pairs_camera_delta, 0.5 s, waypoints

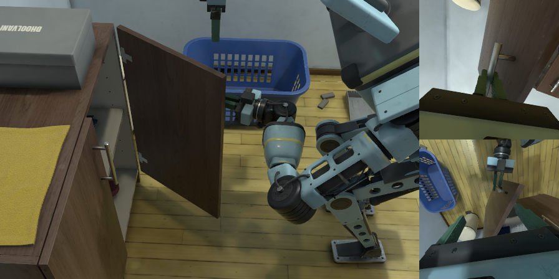R 19 -315 1262, -1 66 75, -5 75 -66, 110. L 25 -125 1414, -93 -27 26, -37 69 -62, 12. Camera 1628, 1 -66 -75

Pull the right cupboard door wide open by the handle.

R: position x=+0 y=+0 z=+0 | L: position x=+31 y=-56 z=+50 rotation rx=+0.5 ry=+3.0 rz=+3.5 grip=-12
